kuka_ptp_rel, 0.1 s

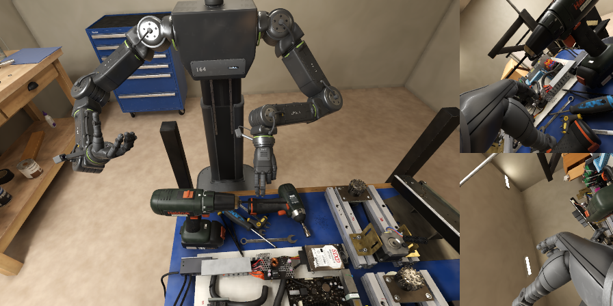R joints 29 58 -45 87 20 70 -151, 490 -255 390, -19 37 91, 62 77 -18, 81, tips 13 -11 103, 17 89 104, 3 90 105, -11 90 102, -23 85 87. L joints 33 37 -55 120 7 -78 54, 506 110 156, 22 4 -98, -97 13 -21, 66, tips 13 0 104, 20 -79 105, 5 -79 106, -9 -34 55, -18 -33 50. Torso joints 802. Camera 906 22 699, -71 0 -71, 4 100 -4

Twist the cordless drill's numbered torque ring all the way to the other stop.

L: PTP_REL {A1 -1.16, A2 -0.61, A3 -0.07, A4 1.36, A5 -5.17, A6 2.89, A7 1.66}
L: GRIP(66.7)
